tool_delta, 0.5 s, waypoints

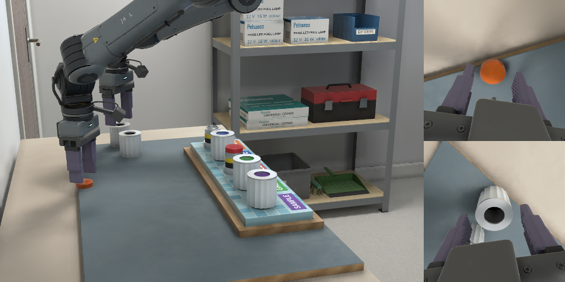R -250 383 1501, 0 100 1, 40 -1 92, 70. L -285 429 1199, 1 100 0, 26 -1 97, 54. Base. Camera 474, 0 29 96, 100 1 0

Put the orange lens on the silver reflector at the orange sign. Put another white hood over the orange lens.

R499500500500500500500 L498500504500500500500 B500500500
